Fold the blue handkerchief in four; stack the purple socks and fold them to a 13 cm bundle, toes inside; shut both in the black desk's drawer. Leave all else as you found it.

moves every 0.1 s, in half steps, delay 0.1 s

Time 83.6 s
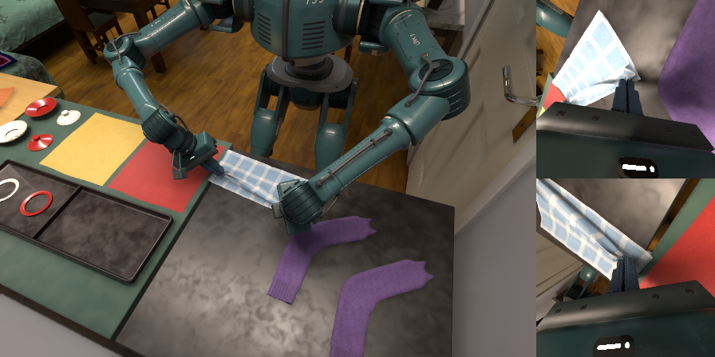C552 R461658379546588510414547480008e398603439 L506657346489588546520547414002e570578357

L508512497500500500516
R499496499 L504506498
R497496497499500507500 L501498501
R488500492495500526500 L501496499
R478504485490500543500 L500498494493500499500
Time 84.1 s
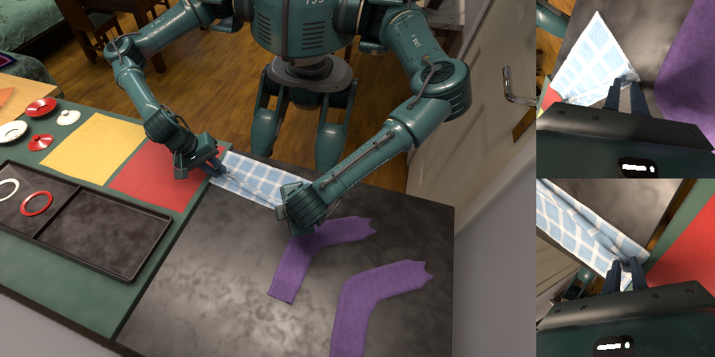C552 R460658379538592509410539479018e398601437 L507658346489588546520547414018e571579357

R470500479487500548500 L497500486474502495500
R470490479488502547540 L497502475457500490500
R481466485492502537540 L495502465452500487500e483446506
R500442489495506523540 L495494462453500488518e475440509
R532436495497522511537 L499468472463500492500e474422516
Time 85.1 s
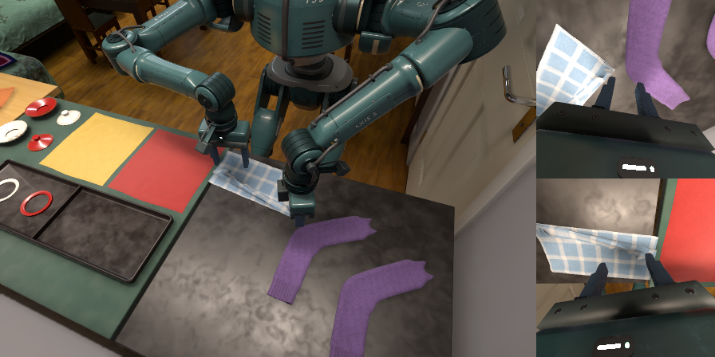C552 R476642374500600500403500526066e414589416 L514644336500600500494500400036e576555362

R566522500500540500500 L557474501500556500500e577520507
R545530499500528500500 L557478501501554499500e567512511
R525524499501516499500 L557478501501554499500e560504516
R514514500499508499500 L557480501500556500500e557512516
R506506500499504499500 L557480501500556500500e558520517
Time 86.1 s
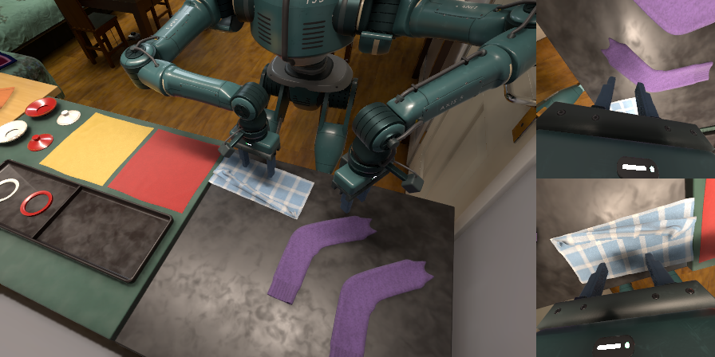C552 R487648373500600500413500549066e422593411 L541633336500600500418500443036e606561369

hold
hold
hold
R480486506500512500464 L472510509500514500494
R461472515500524500500 L442522517500530500500
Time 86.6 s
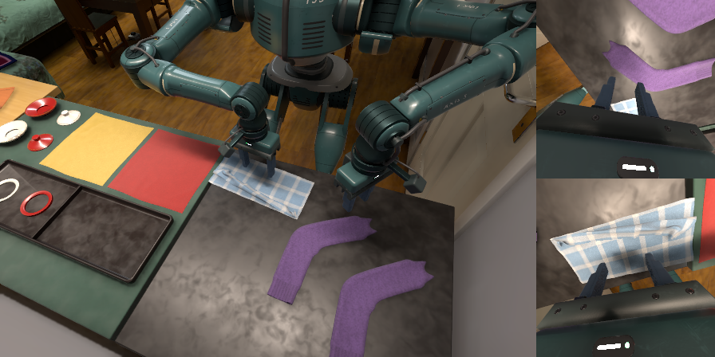C552 R486647374500600500415500552063e420593412 L539634337500600500415500448033e605561368

R441478521500536500500 L419530525501540499500
R428494523501546501500 L409536529500546500500e421504467
R427510524500548500500 L405540531500550500500e416508469
R430520524500544500500 L409544529500548500500e417518474
R447526518501532499500 L430542521499536501500e434522482
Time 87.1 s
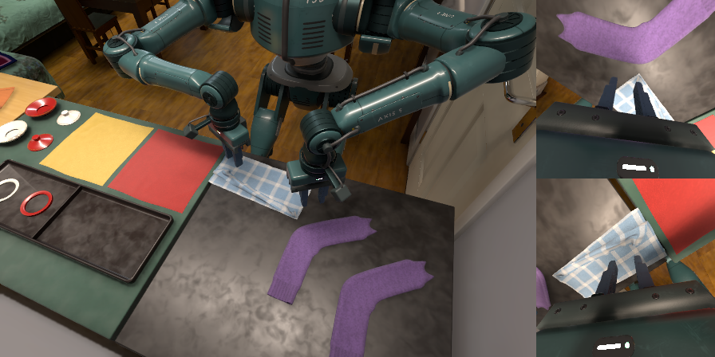C552 R468646381500600499442501581030e406593424 L515644345501600500401501489030e583564360

R466524512501522501500 L452538515500524503500e453520488
R482518508501512501500 L472526509501514501500
R490512502500506500500 L486516503500506500500
hold
hold
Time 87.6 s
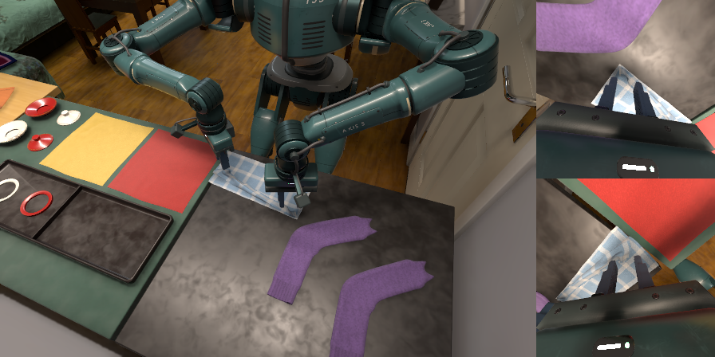C552 R462651382500600500452500588030e403595428 L507651347500600500400500502030e576568358

hold
L500500500
R500500500500500500496 L500500500500500500503
R500502500500502500500 L500502500500492500500
R501504499500504500500 L500504500500480500500
R504506498500506500500 L501506499500472500500
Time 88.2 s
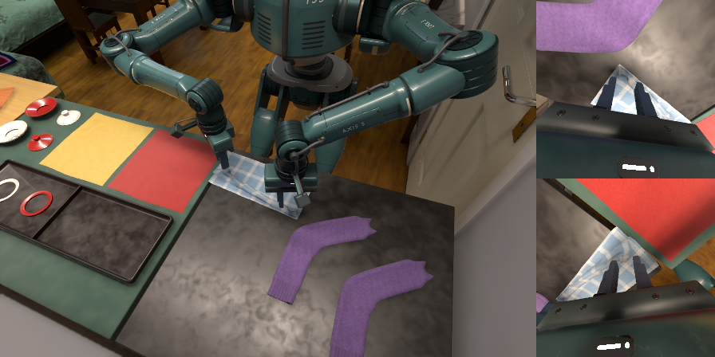C552 R463651382500600500453500588026e403595428 L507651347500600500400500497033e576568358

R504508498500508500500 L501506499500466500500
R503508497500508500500 L500508497500464500500
R503506497500508500500 L500508497500464500500
R503506497500508500500 L501508499500464500500
R504508496500508500500 L501506499500466500500e497496500
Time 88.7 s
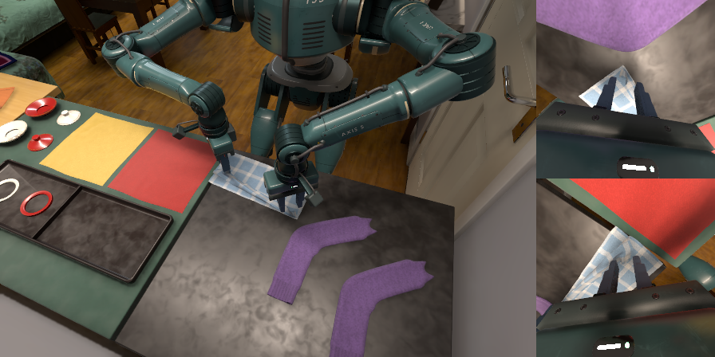C552 R464653382500600500459500591026e404596428 L507653346500600500406500465033e575569358

R504508496500508500500 L500506497500466500500
R503506497500508500500 L500506497500466500500
R504508498500508500500 L500508500500466500500
R504510498500506500500 L500510500500468500500
R501514499500504500500 L500516500500478500500
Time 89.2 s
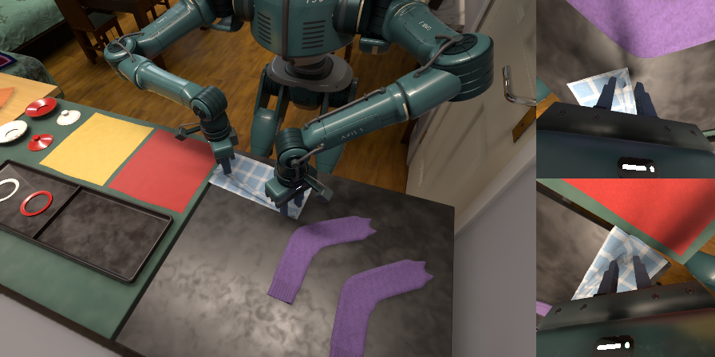C552 R465655381500600500466500594026e405598427 L507655346500600500423500436033e574569358

R501518499 L501520499
R501518499 L501518499500498500500
R500514500 L500516500e494500500
R499508501e499496499 Le496498499
hold
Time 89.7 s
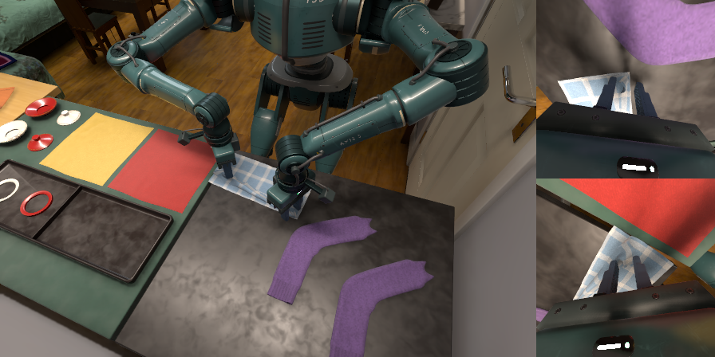C552 R465659381500600500467500595026e405599427 L507660346500600500428500431033e573570358

hold
hold
R500500500500500500490 L500500500500500500467
R500500500500500500490
R501500499500500500490
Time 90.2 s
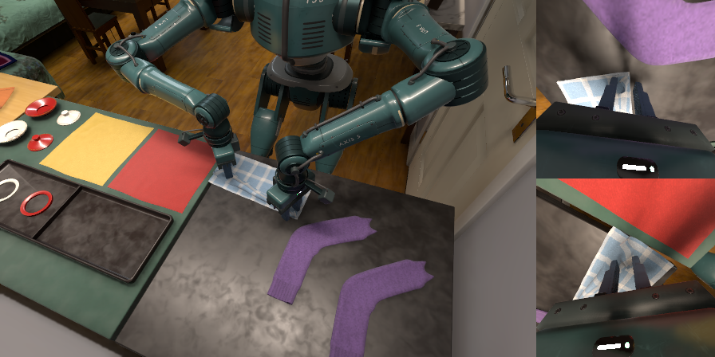C552 R465659381500600500467500595016e405599427 L507659346500600500428500431020e573571358

R501500499500500500492
R500500500500500500493
hold
R500500500500500500495
hold
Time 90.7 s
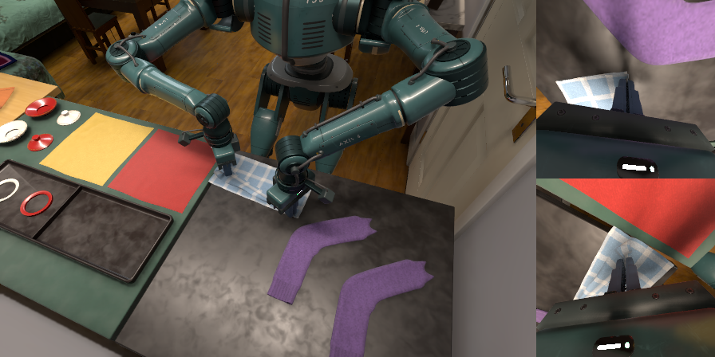C552 R465659380500600500467500595002e405599426 L507659346500600500428500431002e573571358

hold
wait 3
R499484504500508497500 L503484506500496503500
R500466508497516494500 L506466511503490506500
R505454513496522493500 L509454517504488507500
R508450518497524492500 L513448524506486508500
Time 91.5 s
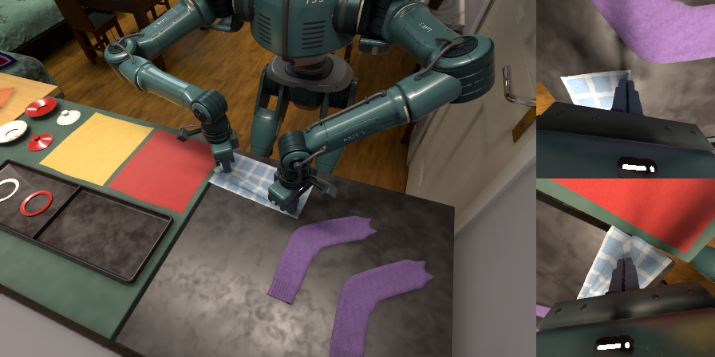C552 R465654382503600498475503597002e403597429 L508654348497600501431499427002e578568359

R509448525497526489500 L518446534506484508500
R511446529498528487500 L521446542507482510500e550472517
R512450534498530487500 L524450550509482511500e557472521
R515454536498528487500 L528454554510484510500
R517460541500524489500 L530458559507484507500
